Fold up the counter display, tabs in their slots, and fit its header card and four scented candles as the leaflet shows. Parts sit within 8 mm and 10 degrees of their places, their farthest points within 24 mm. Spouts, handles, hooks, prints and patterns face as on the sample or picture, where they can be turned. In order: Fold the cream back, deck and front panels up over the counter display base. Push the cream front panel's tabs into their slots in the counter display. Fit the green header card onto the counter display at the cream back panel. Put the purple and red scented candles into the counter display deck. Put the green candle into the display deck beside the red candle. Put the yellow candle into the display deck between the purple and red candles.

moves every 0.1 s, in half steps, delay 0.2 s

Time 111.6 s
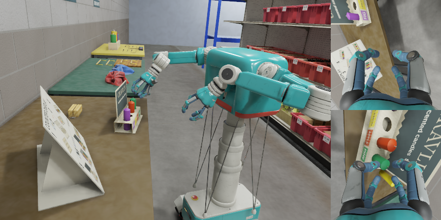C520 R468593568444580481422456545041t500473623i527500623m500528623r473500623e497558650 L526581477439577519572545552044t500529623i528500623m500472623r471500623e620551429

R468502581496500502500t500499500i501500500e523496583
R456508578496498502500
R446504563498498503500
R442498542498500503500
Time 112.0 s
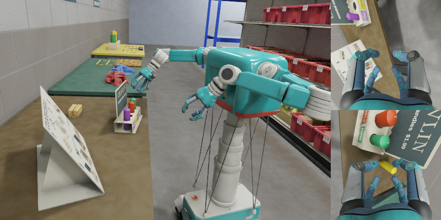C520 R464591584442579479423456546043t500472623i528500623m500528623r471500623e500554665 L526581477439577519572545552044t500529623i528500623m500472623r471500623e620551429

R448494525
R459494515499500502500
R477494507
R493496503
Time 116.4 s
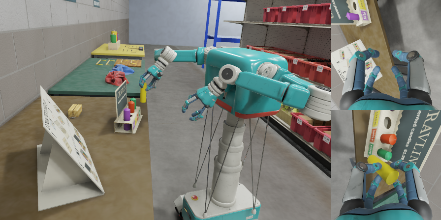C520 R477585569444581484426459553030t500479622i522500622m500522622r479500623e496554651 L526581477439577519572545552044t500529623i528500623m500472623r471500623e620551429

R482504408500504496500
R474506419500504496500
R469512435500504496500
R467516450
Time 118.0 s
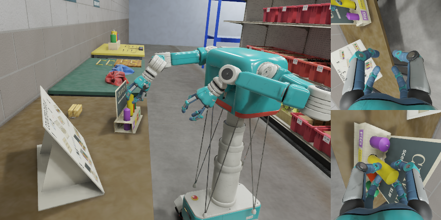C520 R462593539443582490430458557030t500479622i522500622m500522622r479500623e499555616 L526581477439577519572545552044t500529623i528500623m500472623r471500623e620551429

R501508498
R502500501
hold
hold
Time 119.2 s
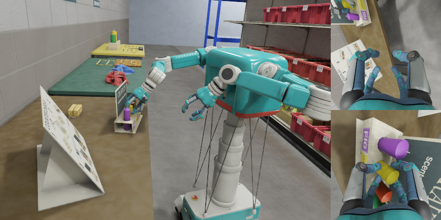C520 R462607539442581490430457557030t500479622i523500622m500522622r479500622e500561616 L527581477439577519572545552044t500529623i528500623m500472623r471500623e620551429

R502496501500500500500
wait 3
R502498501t500508496i487500495m500487495r513500494
R502500501t500501499i498500499m500498499r502500499
Rt500499500i501500500m500501500r499500500
Rt500498500i502500500m500502500r497500500
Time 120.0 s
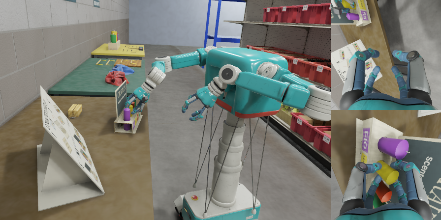C520 R462607539442581490430457557030t500479622i523500622m500523622r479500623e500561616 L526581477439577519572545552044t500529623i528500623m500472623r471500623e620551429

R502500501t500497500i503500500m500503500r496500500
Rt500497500
Ri502500500
hold
hold
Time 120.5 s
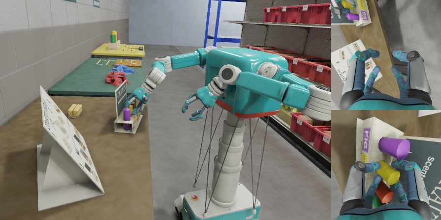C520 R462607539442581490430457557037t500475622i526500622m500526623r475500623e500562617 L526581477439577519572545552044t500529623i528500623m500472623r471500623e620551429

hold
R503486499
R504462500
R512444500i499500500
R523436500
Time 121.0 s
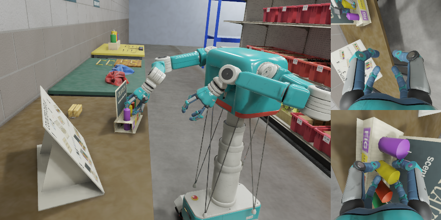C520 R462607539442581490430457557039t500474622i527500623m500527623r474500623e500561616 L526581477439577519572545552044t500529623i528500623m500472623r471500623e620551429

R536436503t500499500i501500500r498500500
R545442510t500498500m500501500e494468510
R554448523t500497501
R564456541r498500500
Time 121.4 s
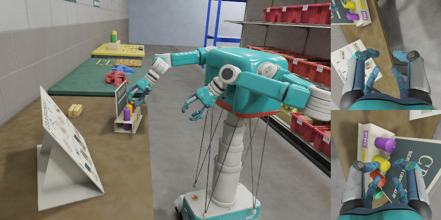C520 R466594539442581490430457557039t500474622i527500622m500527623r474500623e499556617 L526581477439577519572545552044t500529623i528500623m500472623r471500623e620551429

R570462551i501500501
R565466551e491476534
R558472544m500501500e494458526
R545478534e497450521
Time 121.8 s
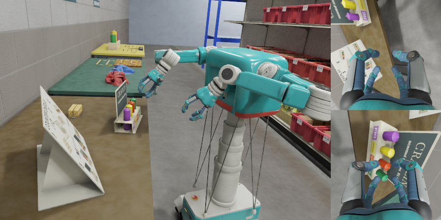C520 R479584547442581490430457557043t500472623i528500623m500528623r472500623e497551623 L526581477439577519572545552044t500529623i528500623m500472623r471500623e620551429

R531484523e499464513
R514490511e499482509
hold
hold
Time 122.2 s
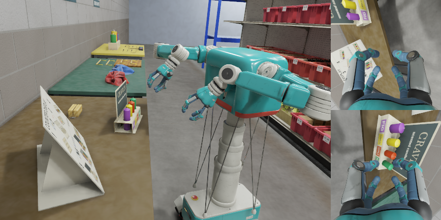C520 R489580555442581490430457557044t500471623i529500623m500529623r471500623e496542628 L527581477439577519572545552044t500529623i528500623m500472623r471500623e620551429

hold
hold
hold
hold
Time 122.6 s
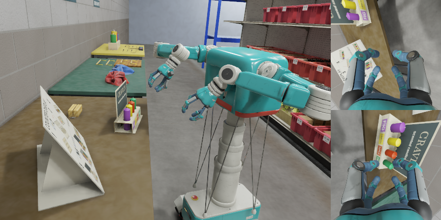C520 R490580555442581490430457557044t500471623i529500623m500529623r471500623e496542628 L526581477439577519572545552044t500529623i528500623m500472623r471500623e620551429

hold
hold
hold
hold
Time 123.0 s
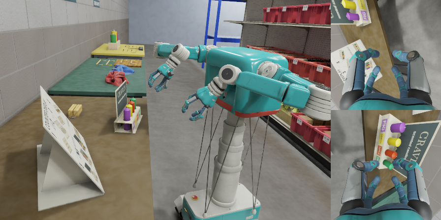C520 R490580555442581490430457557044t500471623i529500623m500529623r471500623e496542628 L526581477439577519572545552044t500529623i528500623m500472623r471500623e620551429

hold
hold
hold
hold
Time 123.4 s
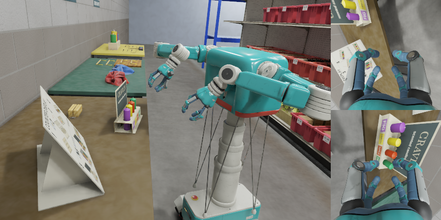C520 R490580555442581490430457557044t500471623i529500623m500529623r471500623e496542628 L526581477439577519572545552044t500529623i528500623m500472623r471500623e620551429

done
